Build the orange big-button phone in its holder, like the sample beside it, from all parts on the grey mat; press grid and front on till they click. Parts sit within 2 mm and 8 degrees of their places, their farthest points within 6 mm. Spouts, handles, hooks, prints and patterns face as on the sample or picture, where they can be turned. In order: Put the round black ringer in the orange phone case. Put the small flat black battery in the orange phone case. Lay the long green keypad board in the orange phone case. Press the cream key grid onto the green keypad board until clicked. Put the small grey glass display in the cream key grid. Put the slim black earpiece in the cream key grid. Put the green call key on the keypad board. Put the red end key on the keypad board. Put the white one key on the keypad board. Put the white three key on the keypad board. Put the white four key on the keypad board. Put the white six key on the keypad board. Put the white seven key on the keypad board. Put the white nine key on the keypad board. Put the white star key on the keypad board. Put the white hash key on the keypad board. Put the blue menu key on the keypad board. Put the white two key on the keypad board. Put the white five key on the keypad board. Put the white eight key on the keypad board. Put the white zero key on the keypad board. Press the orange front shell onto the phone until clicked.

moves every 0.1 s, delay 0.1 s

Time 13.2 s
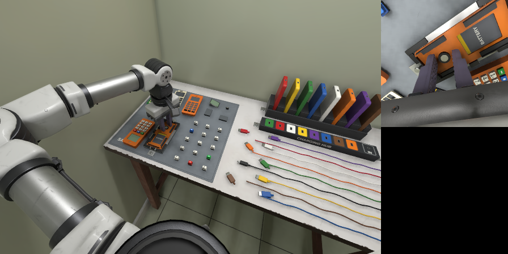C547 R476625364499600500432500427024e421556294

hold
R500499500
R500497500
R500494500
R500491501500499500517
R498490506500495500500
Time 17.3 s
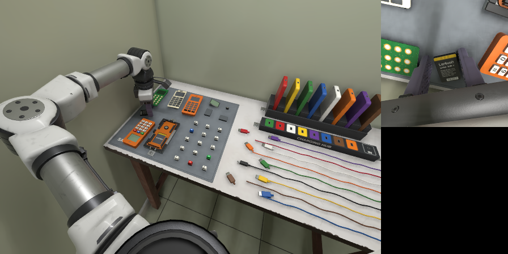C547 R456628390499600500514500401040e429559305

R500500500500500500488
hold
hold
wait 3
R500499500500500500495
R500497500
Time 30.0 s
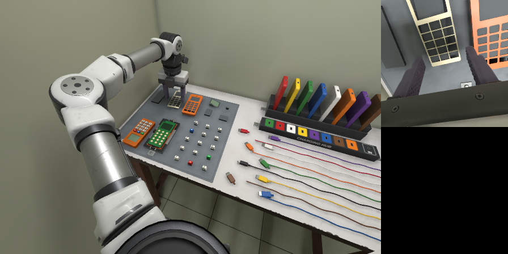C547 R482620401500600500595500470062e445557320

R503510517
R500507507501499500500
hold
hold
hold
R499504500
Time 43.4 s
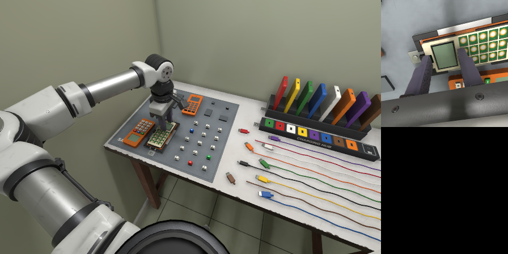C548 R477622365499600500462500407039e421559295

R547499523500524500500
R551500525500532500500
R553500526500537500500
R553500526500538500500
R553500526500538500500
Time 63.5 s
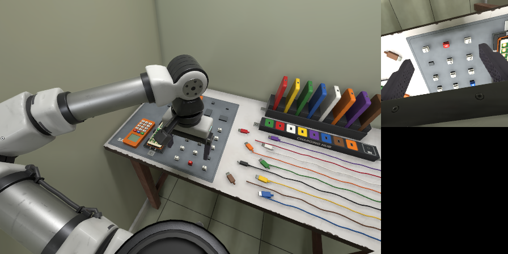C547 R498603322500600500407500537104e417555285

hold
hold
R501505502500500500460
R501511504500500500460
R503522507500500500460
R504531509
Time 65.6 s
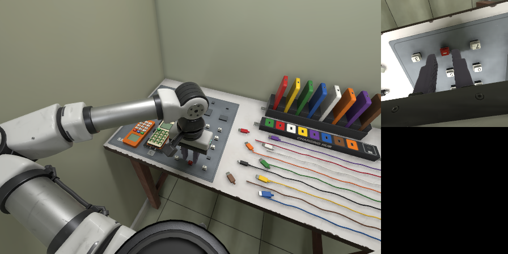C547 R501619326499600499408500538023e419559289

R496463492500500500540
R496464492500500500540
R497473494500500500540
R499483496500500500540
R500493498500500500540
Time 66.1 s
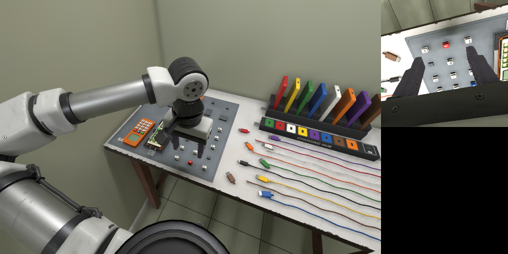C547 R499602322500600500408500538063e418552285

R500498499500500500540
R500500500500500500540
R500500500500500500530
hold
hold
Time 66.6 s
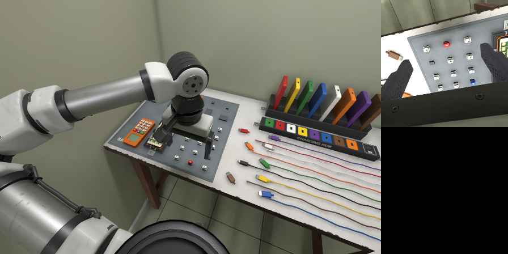C547 R499600322500600500408500538109e418552284

hold
R500505501
R501511503500500500460
R502522506500500500460
R503531508500500500460
R503536509
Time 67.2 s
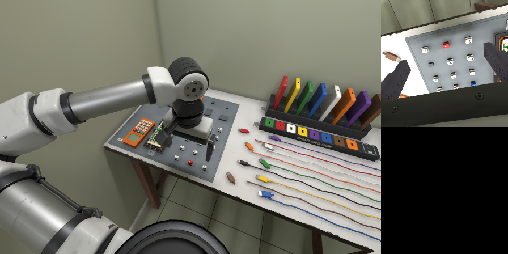C547 R499604323500600500408500538110e418554286

R504535508
R502527505500500500460
R501517502500500500460
R500508501500500500460
R500503500500500500461
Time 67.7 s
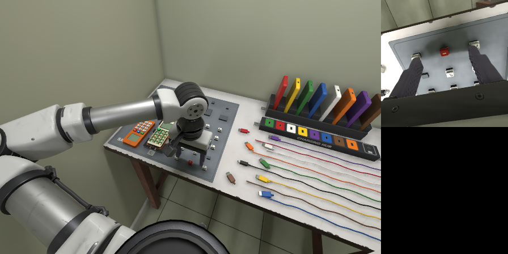C547 R500619326499600499408500538062e418560290

hold
hold
hold
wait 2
R500495499500500500540
R499489498500500500540
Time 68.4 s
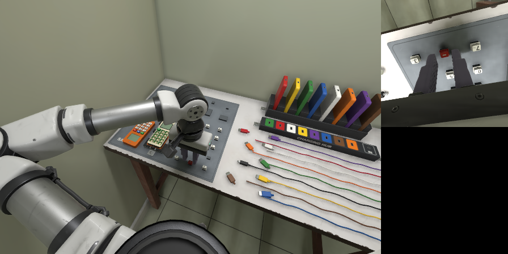C547 R500620326499600499408500538023e418561290

R498478495500500500540
R497469493500500500540
R497463492500500500540
R497464492500500500540
R497473494500500500540
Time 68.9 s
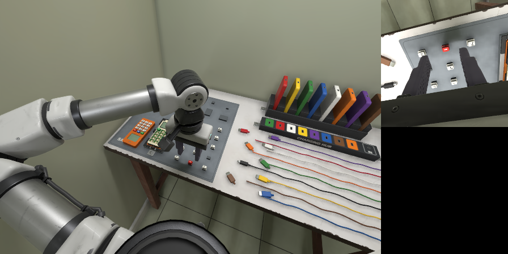C547 R499608323500600500408500538051e418555286

R498483496500500500540e500490494
R499493498500500500540
R500498499500500500533
R500500500
hold
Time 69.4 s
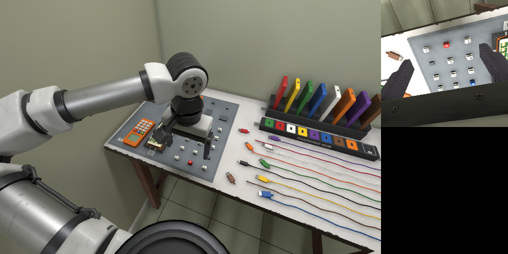C547 R497602322500600500407500538098e417554284

hold
hold
hold
R501505501
R502511503500500500460
R503522506500500500460
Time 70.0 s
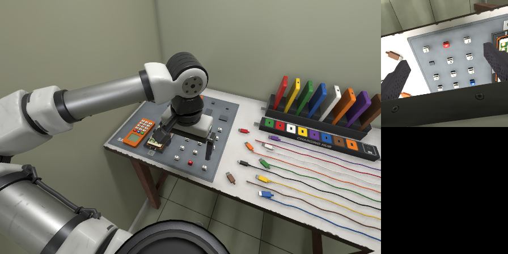C547 R499600322500600500408500538110e418552284

R503531509500499500460
R503536509500499500460
R503535508500500500460
R502527505500500500460
R501518503500500500460
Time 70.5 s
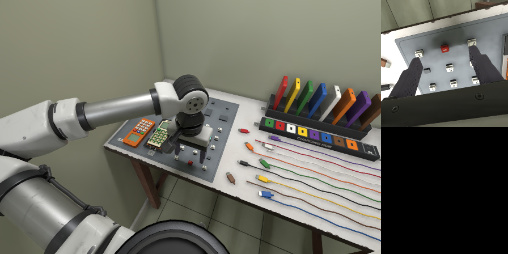C547 R500615325499600500407500538067e418558289

R501508501500500500470
hold
hold
hold
hold
hold
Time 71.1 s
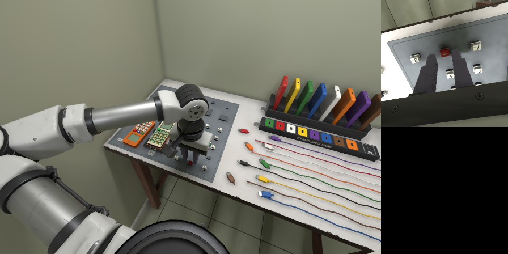C547 R501620326499600499407500538023e419560290

R500504500
R500508500
R500510500
R499508500
R499505500
hold
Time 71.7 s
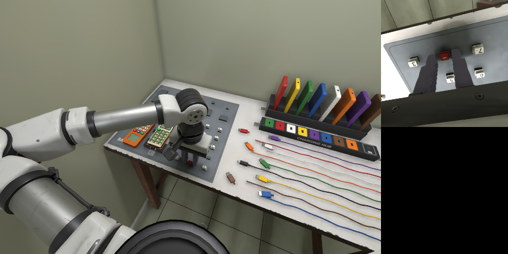C547 R501623326500600499407500538023e418562290

hold
R500500500500500500486
hold
hold
hold
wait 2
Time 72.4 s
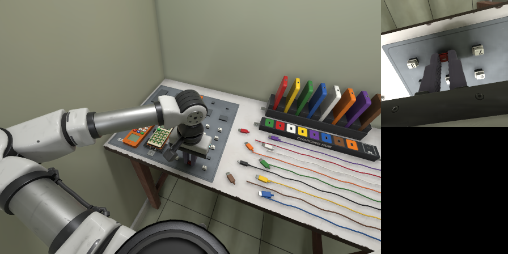C547 R500624326500600499407500538012e418562290

R500499500
R500494500
R499488501
R494482509
R487479519
R479484530
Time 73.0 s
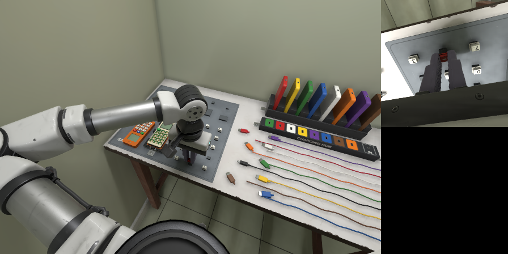C547 R499619327499600500407500538011e418560289

R473492538
R469499542
R469500543
R471502540501500500500
R476503534
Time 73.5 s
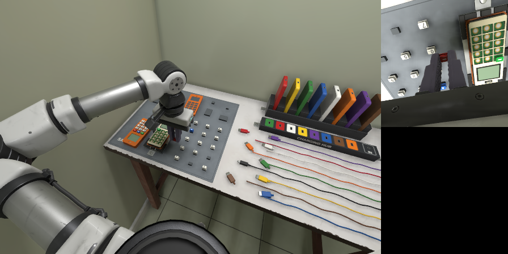C547 R486615345500600499407500538011e418561288

R483506523
R491507513
R497506506
hold
hold
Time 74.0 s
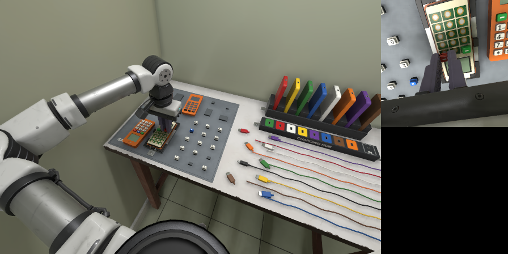C547 R479618356500600500407500538011e418563290

hold
R500503500
R500505500
R500507500
R500506500
R500504499
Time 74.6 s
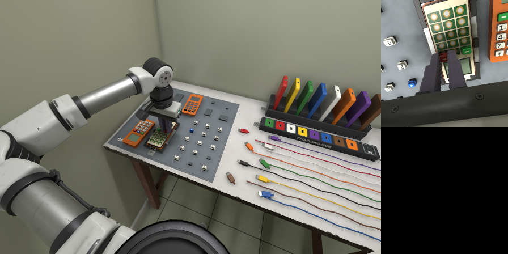C547 R479619356500600500407500538011e418564290

R500502499500500500511
R500501500
hold
hold
R501499500
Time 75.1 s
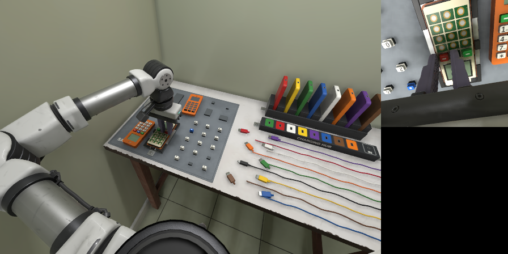C547 R479621356500600500407500538023e418565290

R501494500
R505488499
R520488497
R538492496
R551497495
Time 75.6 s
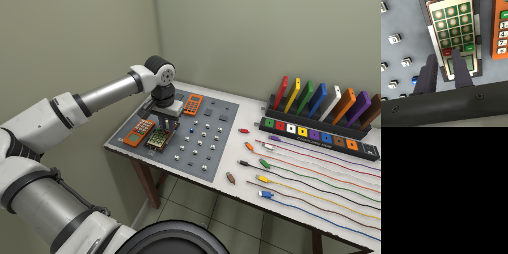C547 R482617356500600500407500538022e419563292

R556499494
R558500493
R558501493
R555503494
R548505495500499499500
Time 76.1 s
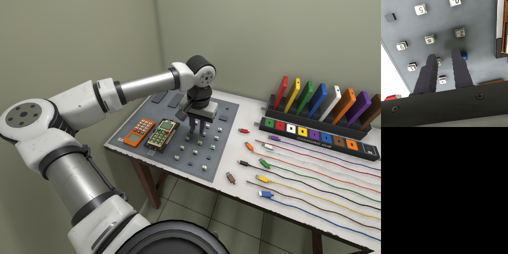C547 R506616353499600500407499538022e432560308

R532508497
R517511498
R506508499
hold
hold
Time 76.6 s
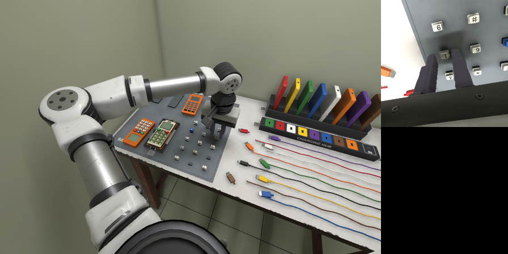C547 R524620351500600500407500537022e441561317

hold
R500504500500501500500
R500508500
R500509500
R500507500
hold
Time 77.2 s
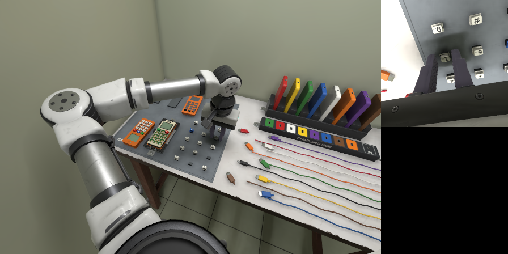C547 R524622351500600500407500538022e441562317

hold
R500500500
R500500500500500501487
hold
hold
hold
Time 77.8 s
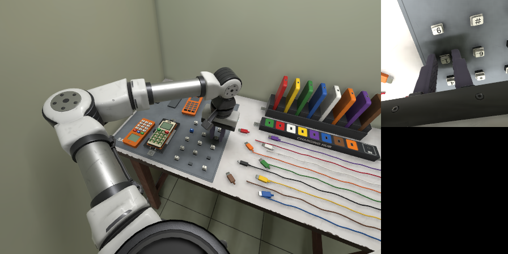C547 R524623351499600500407499538020e441562317

hold
hold
R500497500500500500497
R500491500
R492483501
R478478502
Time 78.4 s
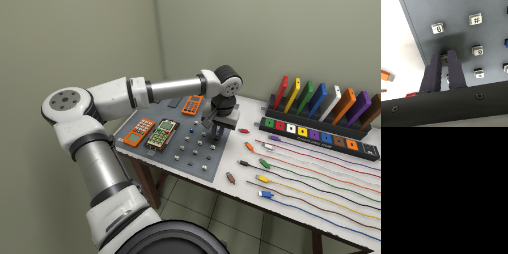C547 R524621351499600500407499538011e441561317

R462482503
R451490504
R444497505
R442500505
R442500505
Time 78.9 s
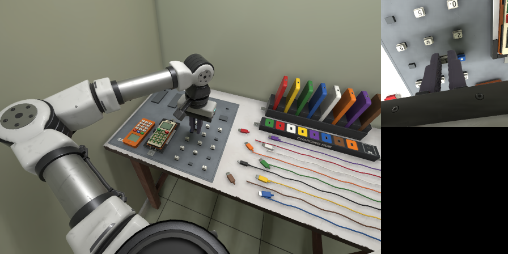C547 R502615353500600500407500538011e429559305

R442500505
R444501505
R448502504500500500500
R459504504
R474507502
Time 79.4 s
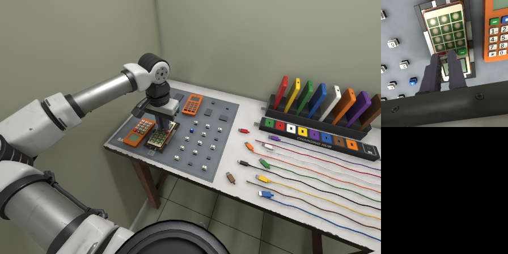C547 R474616355500600500407500538011e417562288

R487507501
hold
hold
hold
R500503500
R499506500
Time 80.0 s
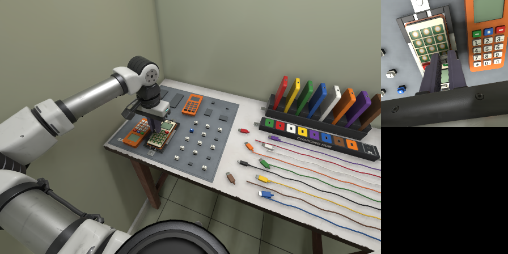C547 R469618356500600500407500538011e415564284

R499508499
R499506499
R500504500
R500502500500500500511
hold
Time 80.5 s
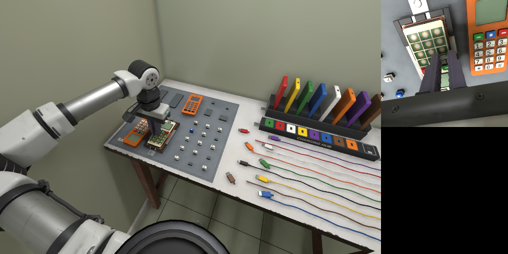C547 R469620355500600500407500538011e415565284

hold
hold
hold
hold
R500499500
R500494500
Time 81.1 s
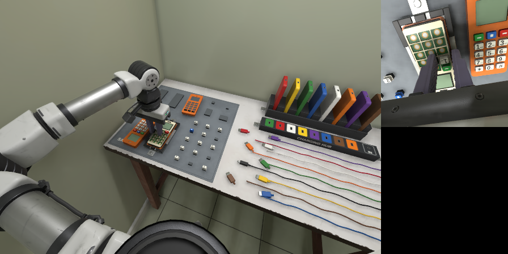C547 R469621355500600500407500538022e415565284

R503489498
R514489488
R528492477
R538496469
R542499465
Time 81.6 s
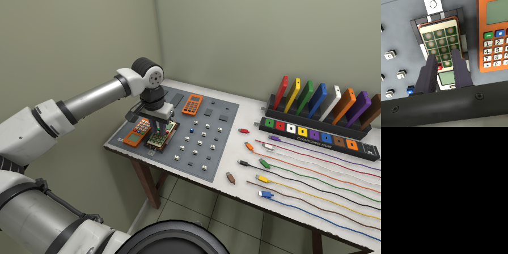C547 R473617352500600500407500538022e415563284

R544500464
R544500464
R544500464
R543501464
R540503467
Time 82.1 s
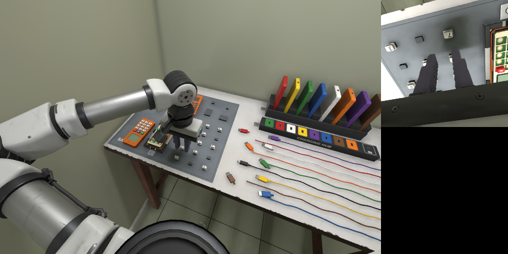C547 R496616333499600500407499538022e418560289

R536505471
R524508480
R513510489
R504507496
hold
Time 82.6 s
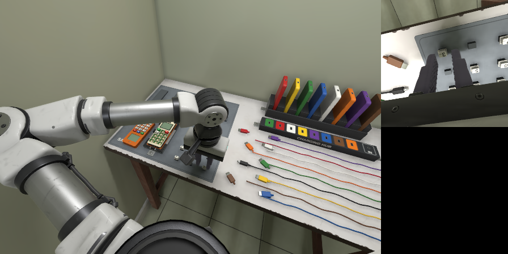C547 R511619321499600500407499538022e424558298

hold
R500500501
hold
R500501501
R500501501
hold
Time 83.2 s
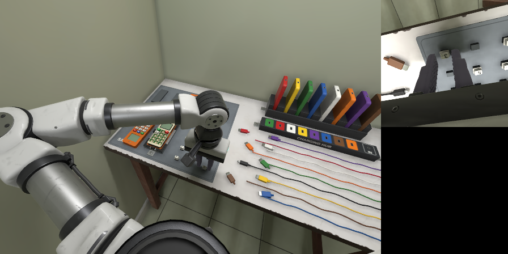C547 R512620321500600500407500538022e424559299

hold
hold
R500503500
R500507500
R500509500
R500507500
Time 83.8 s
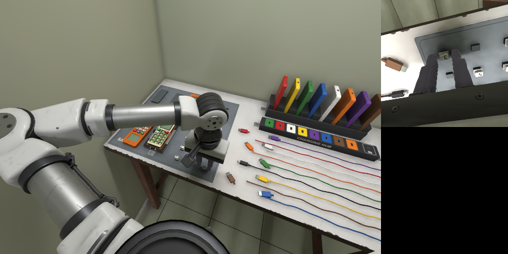C547 R512622321500600500407500538022e424559299

R500504500
hold
hold
R500500500500500500487
hold
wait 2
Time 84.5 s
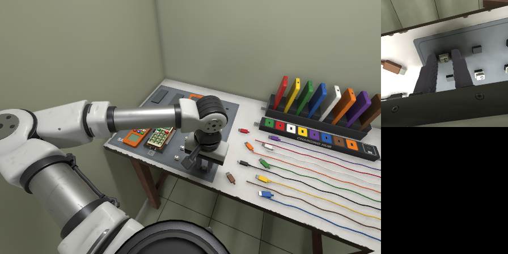C547 R512624321500600500407500538022e425560299

hold
hold
R500499500500500500497
R500495500
R498489501
R492482507
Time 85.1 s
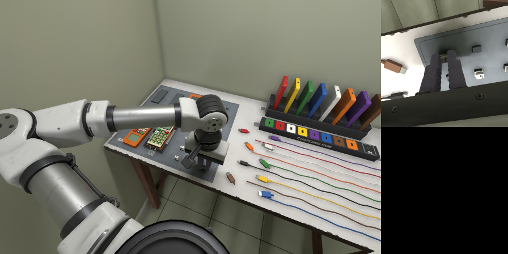C547 R512622321500600500407500538011e425560299

R484479515
R474484525
R466493531
R462499535
R461500535
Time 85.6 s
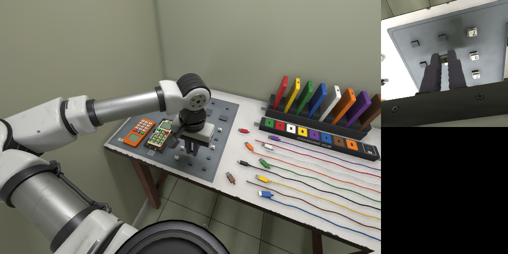C547 R502615330500600500407500538011e420559292

R461500535
R462500535
R465502532
R470503528
R479505519
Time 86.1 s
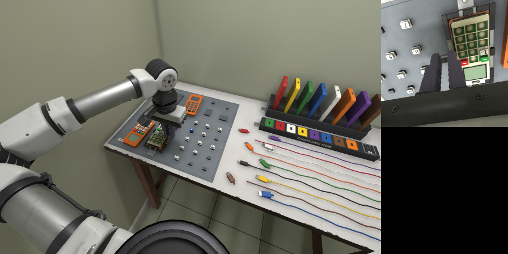C547 R483616347500600500407500538011e417562287

R488506511
R496505504
hold
hold
hold
hold
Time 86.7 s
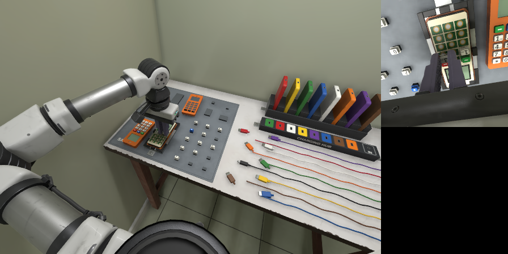C547 R477618353500600500407500538011e416564286

hold
hold
R500500499
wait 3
R501503500
R502505500
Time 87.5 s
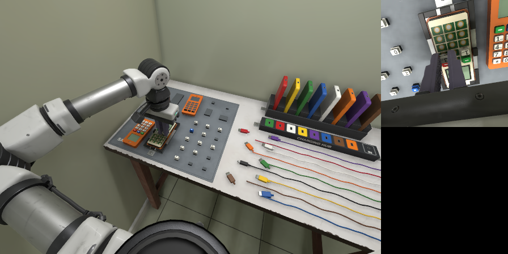C547 R477618352500600500407500538011e416564286

R502506500
R501505500
R500504500
R500502500499499500511
hold
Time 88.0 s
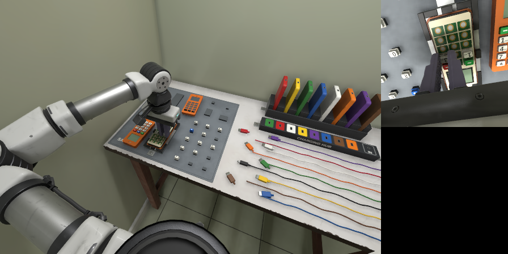C547 R477620352500600500407500538011e416565287

R500500500500500500500
hold
R500499500
R500494500
R503490500
